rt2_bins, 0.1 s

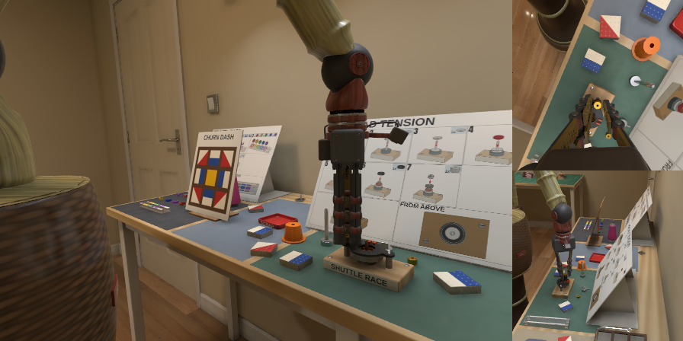R 592 -93 67, -1 0 -100, 59 80 0, 22. Base. Camera 271 -515 251, 34 93 -13, 93 -35 -5

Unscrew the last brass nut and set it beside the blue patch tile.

0 128 128 128 127 129 83 201 128 128 128
